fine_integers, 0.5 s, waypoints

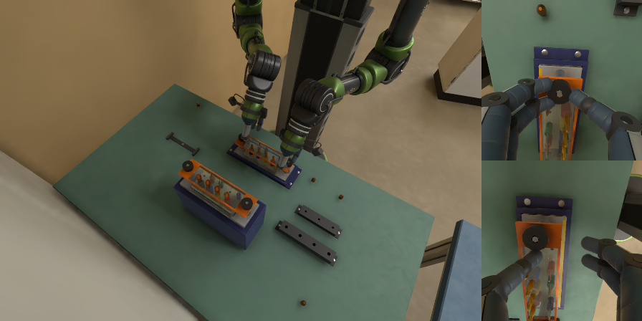R 369 -23 84, 0 0 -100, -99 -13 0, 45, tips 0 -31 146, 12 31 147, -12 31 146. L 403 135 81, 0 0 -100, 100 -5 0, 15, tips 0 16 144, 12 -19 145, -12 -13 146. Base. Camera 825 255 763, -43 -31 -85, -56 83 -2
36921,-2270,8368,23631,-20684,30,4504,0,-3143,14573,1152,3080,14671,-1151,3061,14646,40293,13456,8130,22720,21653,26,1529,0,1631,14428,1151,-1871,14522,-1151,-1345,14585,0,0,0

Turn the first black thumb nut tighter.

37443,-6033,8276,23638,-20684,-39,4528,0,-3193,14582,1151,3141,14667,-1152,3071,14645,40273,13538,7775,22827,21606,12,28,0,-405,13543,1151,616,13352,-1151,-499,14286,2,7,6
